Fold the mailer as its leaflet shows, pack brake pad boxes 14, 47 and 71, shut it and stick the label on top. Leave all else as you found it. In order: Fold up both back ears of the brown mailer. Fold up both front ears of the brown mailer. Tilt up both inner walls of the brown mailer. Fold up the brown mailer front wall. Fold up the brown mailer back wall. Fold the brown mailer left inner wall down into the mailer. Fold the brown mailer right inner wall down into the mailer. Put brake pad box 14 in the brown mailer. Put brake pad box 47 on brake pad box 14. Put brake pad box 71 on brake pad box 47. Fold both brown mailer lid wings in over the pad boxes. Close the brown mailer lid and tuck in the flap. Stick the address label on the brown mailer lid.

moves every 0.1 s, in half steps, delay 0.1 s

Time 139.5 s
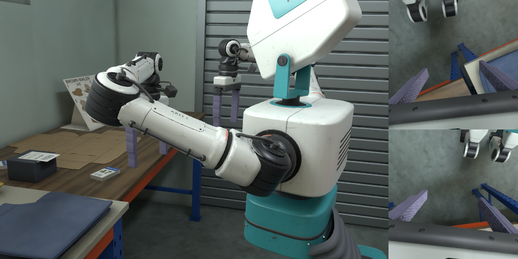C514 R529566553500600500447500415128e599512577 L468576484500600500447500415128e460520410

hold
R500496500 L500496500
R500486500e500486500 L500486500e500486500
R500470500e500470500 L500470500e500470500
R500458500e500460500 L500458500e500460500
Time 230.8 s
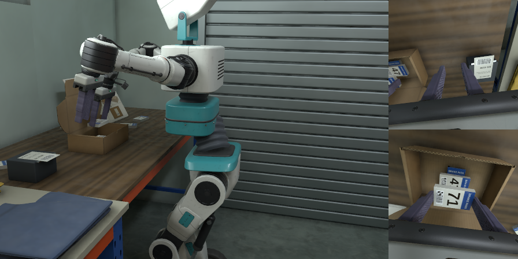C514 R392587635475597506475500403094e443509697 L397567561475597506478500403040e436504485

hold
R500536497
R500572497
R501576498
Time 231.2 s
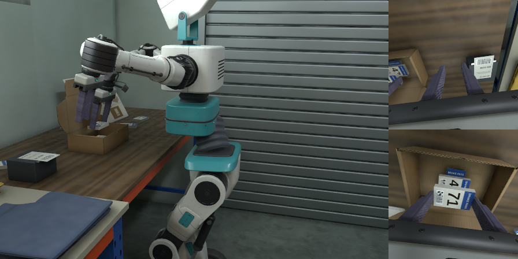C514 R392593635475597506475500403094e443511696 L397567561475597506478500403040e436504485

R500558500500500500514
R500532500
R500512500
hold
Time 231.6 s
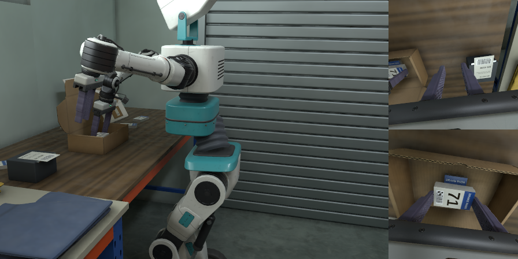C514 R392603634475597506475500403094e441518695 L397567561475597506478500403040e436504485

hold
hold
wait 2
R500464500
R502428501
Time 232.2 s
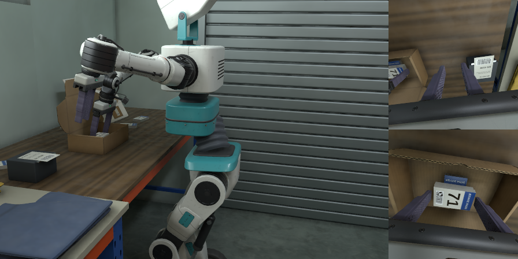C514 R392604634475597506475500403108e441518695 L397567561475597506478500403040e436504485

R508406509
R516404522500500500460
R532420550500498500460
R552444577500498500460e559464575
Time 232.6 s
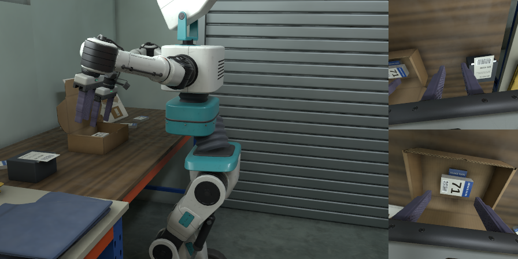C514 R394585637475597506475500403108e445508699 L397567561475597506478501403040e436504485

R561462589500498500460
R564470591501498498468
R564472591
R564474594
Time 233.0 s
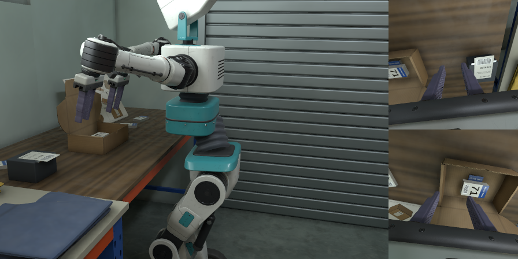C514 R407575655474596506477499403068e460503717 L397567561475597506478501403040e436504485

R564476594
R561476592501498498500
R550480573
R536486552
